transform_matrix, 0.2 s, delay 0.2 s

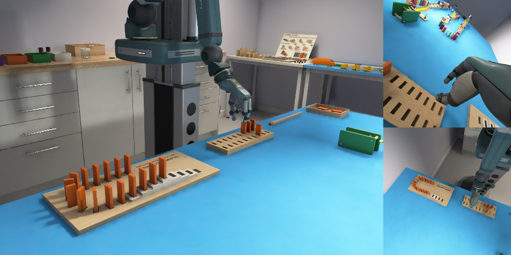R 45 486 114, -5 2 -100, 8 100 2, 17, tips 15 25 125, 15 69 126, 6 43 74. Base. Camera 959 1083 433, -71 -63 -31, -67 74 2
matrix: -0.996 0.079 -0.052 0.045 0.078 0.997 0.020 0.486 0.053 0.016 -0.998 0.114; gripper: 0.017; thumb: 0.015 0.025 0.125; index: 0.015 0.069 0.126; middle: 0.006 0.043 0.074
base: 0.000 0.000 0.000

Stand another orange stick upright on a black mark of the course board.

matrix: -0.995 0.079 -0.054 0.046 0.078 0.997 0.021 0.486 0.055 0.016 -0.998 0.114; thumb: 0.014 0.025 0.125
base: -0.093 0.000 -0.001
